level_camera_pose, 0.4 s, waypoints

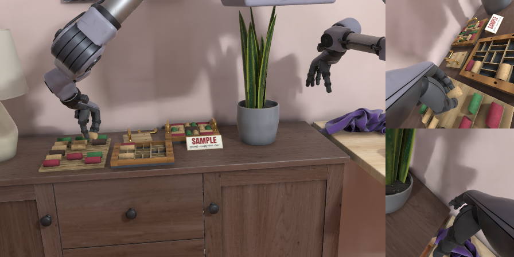R 434 313 1485, -1 100 0, -28 0 96, 96, tips 15 -12 123, 26 105 124, 5 106 125, -16 106 122, -40 102 103. L -349 412 1338, -4 100 5, -42 3 -91, 17, tips 15 -29 124, 22 -61 125, 5 -61 125, -12 -43 56, -28 -40 51. Base. Camera 499, -1 29 96, 100 3 0
R608578621499600500472500596096t500500500i500500500m500500500r500500500l500500500 L413603585496600505458503409017t500500500i500500500m500500500r500500500l500500500 B500500500

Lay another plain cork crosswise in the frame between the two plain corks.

R608578621498600500472500596096 L426603583496599510423503436003t501488497i500505498m500504498l500501501
